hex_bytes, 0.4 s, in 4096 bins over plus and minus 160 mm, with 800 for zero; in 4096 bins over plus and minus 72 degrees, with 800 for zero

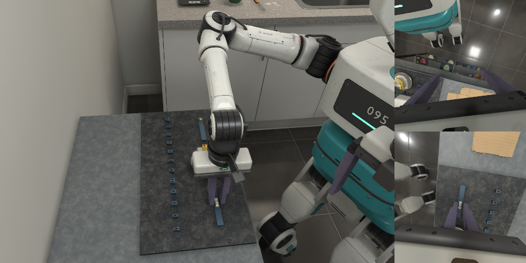R 71 684 453, 0 100 0, -99 0 -13, 17. L 320 490 293, 0 100 0, 51 0 -86, 128. Camera 1584, 2 70 72, 100 -3 0

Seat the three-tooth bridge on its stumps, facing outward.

8037F38467FC8027FBDDA800800800800800800000
